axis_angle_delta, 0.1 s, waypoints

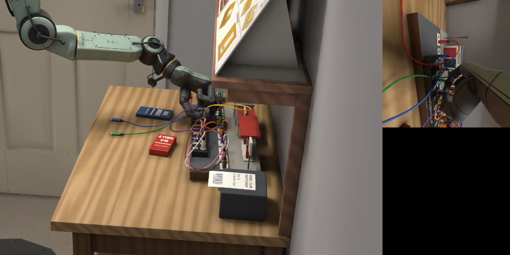R 669 -34 71, 16 -75 -64, 98 20 1, 0, tips 22 42 129, 28 65 133, 8 54 76, -14 52 68. Camera 402 -1720 866, 12 89 -44, 99 -11 5

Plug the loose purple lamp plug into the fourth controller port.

position: -0.1 -0.1 0.0; rotation: -0.24 0.97 -0.10 0.3; gripper: 0.1; thumb: -0.1 -0.1 0.0; index: -0.3 0.0 0.0; middle: 0.0 0.0 0.0; ring: 0.0 0.0 0.0
